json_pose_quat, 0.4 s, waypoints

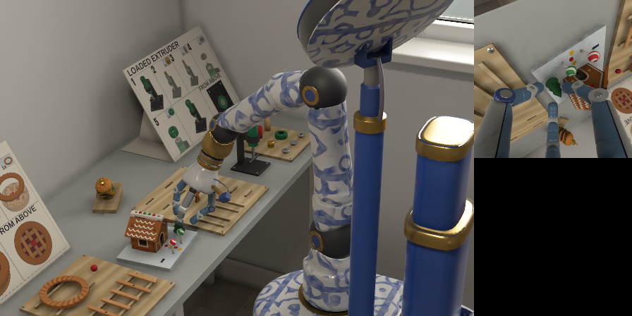R 452 6 49, 34 29 -89, 68 58 45, 35, tips 0 -26 147, 22 13 146, -22 12 146. Base. Camera -475 1357 1085, 44 -76 -48, -88 -48 -4
{"arm": {"position": [0.452, 0.006, 0.049], "rotation": [0.095, 0.410, 0.883, 0.209], "gripper": 0.035, "thumb": [0.000, -0.026, 0.147], "index": [0.022, 0.013, 0.146], "middle": [-0.022, 0.012, 0.146]}, "base": [0.000, 0.000, 0.000]}

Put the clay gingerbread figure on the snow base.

{"arm": {"position": [0.457, -0.028, 0.066], "rotation": [0.096, 0.332, 0.928, 0.139], "gripper": 0.028, "thumb": [0.000, -0.021, 0.145], "index": [0.019, 0.011, 0.145], "middle": [-0.018, 0.011, 0.145]}}
